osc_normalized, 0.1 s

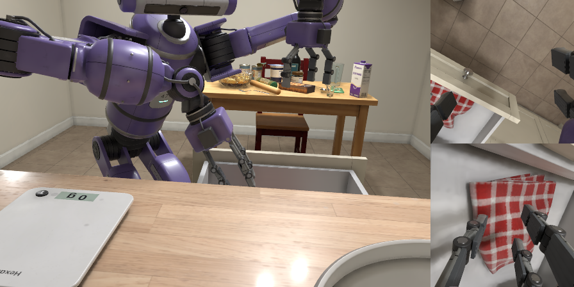R 555 -98 836, 35 35 -87, 61 62 50, 45. L 484 197 1016, 0 0 -100, 0 100 0, 128. Camera 1119 -637 1191, -73 60 -33, 63 77 3

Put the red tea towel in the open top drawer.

[-0.036, -0.037, 0.127, 0.000, 0.000, 0.000, -0.32, 0.000, 0.000, 0.000, 0.000, 0.000, 0.000, -1.00]
